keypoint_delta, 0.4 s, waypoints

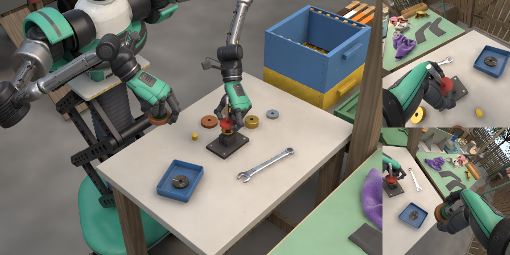R -128 825 1039, 0 100 1, 94 0 -34, 50, tips 15 13 125, 24 78 125, 6 78 126, -10 43 56, -22 42 51. L 47 1036 1239, -36 92 -14, -57 -10 82, 26, tips 19 -19 107, 16 -75 108, 7 -45 63, -10 -43 56, -22 -42 51. Base. Camera 1941, -4 64 77, 100 6 0

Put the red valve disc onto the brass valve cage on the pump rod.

R500499500515501496487501506t501519497i499491499m500491498r500500500l500500500 L501501501497500503502501495t499501500i500498500m500500501r499500500l501501500 B500500500
